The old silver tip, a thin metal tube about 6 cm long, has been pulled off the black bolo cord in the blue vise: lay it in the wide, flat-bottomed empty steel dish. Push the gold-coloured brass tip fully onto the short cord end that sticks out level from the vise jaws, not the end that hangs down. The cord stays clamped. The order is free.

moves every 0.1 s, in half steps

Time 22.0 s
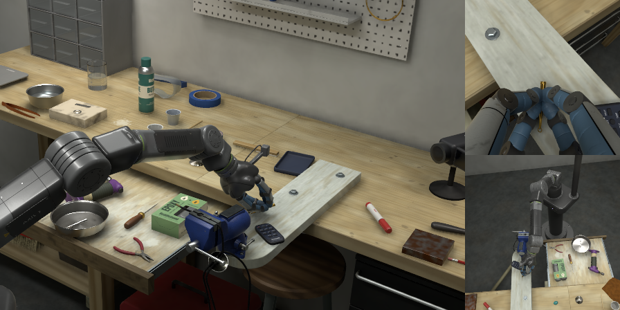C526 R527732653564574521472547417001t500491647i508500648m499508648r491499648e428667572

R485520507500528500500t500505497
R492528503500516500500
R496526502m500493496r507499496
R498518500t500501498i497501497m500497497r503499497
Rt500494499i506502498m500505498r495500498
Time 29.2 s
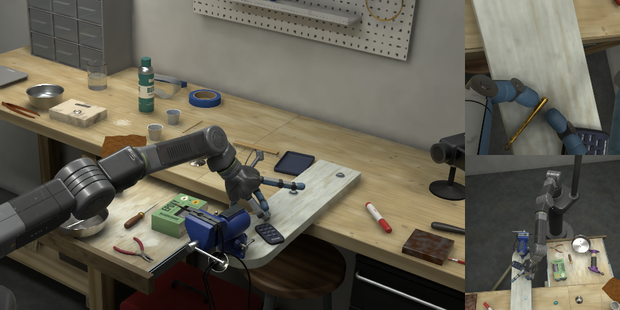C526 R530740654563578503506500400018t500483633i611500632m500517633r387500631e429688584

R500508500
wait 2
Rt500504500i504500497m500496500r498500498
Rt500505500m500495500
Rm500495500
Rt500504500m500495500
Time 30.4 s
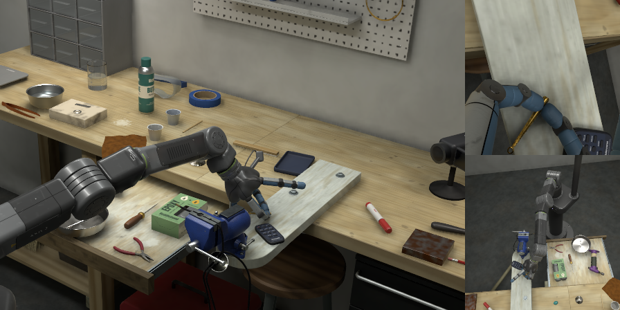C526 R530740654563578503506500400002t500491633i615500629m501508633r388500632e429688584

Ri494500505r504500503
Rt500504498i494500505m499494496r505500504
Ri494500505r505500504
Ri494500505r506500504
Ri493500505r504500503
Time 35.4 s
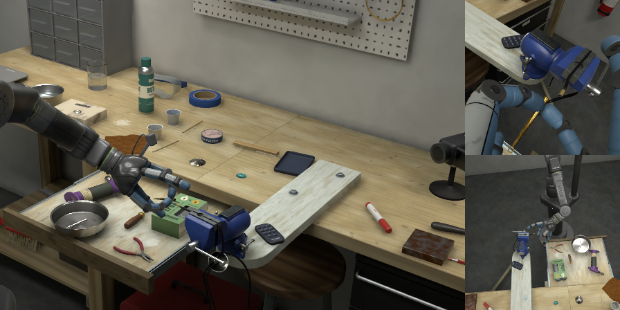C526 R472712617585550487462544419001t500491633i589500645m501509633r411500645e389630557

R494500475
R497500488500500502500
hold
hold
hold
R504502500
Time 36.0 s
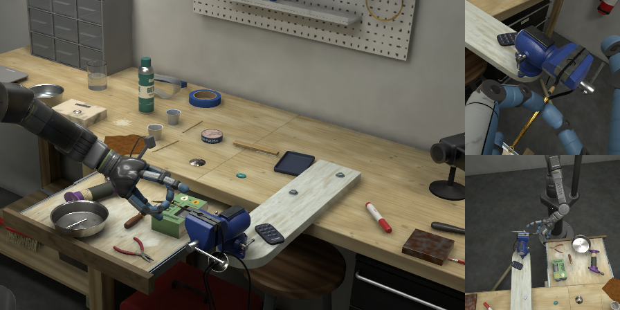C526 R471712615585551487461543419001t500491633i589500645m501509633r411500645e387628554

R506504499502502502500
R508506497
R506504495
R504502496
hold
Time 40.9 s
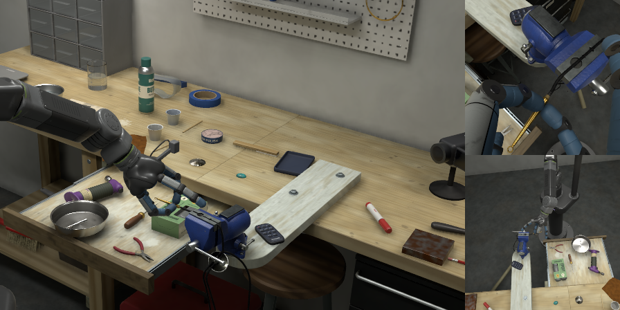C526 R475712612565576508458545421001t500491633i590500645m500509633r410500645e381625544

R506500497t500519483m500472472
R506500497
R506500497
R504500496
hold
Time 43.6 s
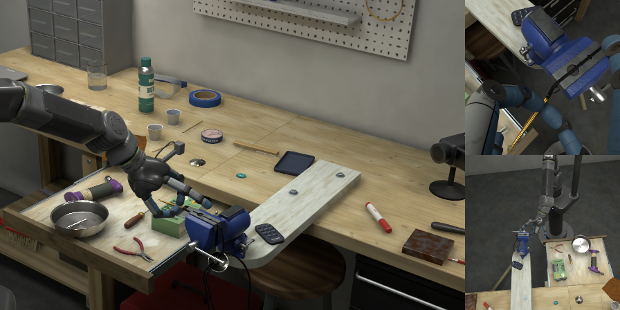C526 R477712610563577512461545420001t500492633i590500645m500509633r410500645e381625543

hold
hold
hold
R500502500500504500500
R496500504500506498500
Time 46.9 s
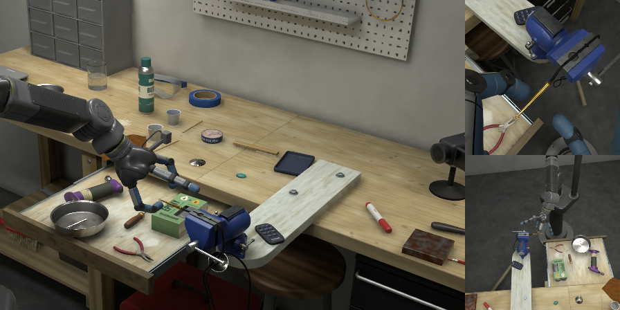C526 R469706612564576509457545422045t500470633i615500629m500530634r386500629e375624541

R429432528t500483513m500517513
R433436530t500482510m500518509
R446448525m500512504
R460462519
R475476512
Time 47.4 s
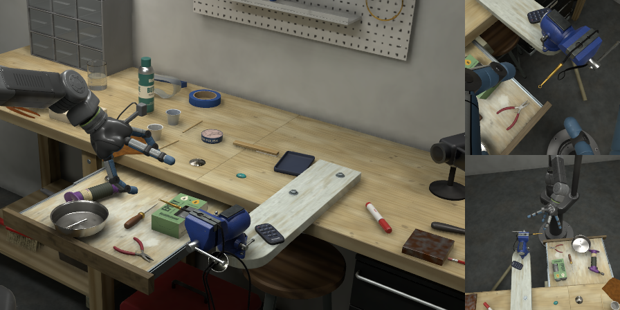C526 R456693618564576509457545422088t500448647i615500629m500552647r386500629e367623537

R488488505t500499499
hold
hold
hold
hold
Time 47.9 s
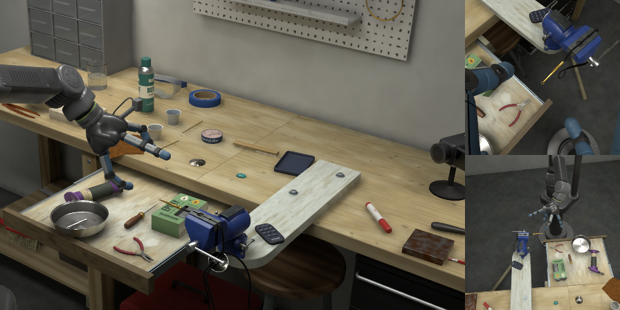C526 R454691618564576509457545422090t500447646i615500629m500553647r386500629e367623537

hold
hold
hold
hold
hold
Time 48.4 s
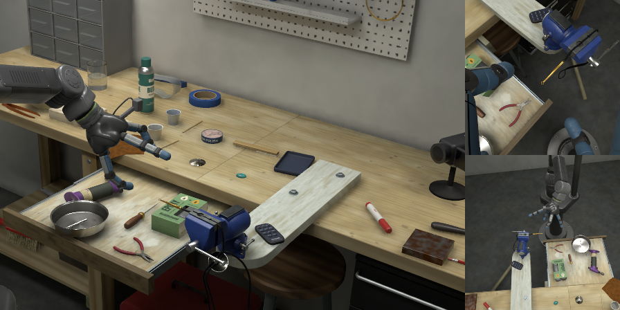C526 R454691618564576509457545422090t500447646i615500629m500553647r386500629e367623537

done
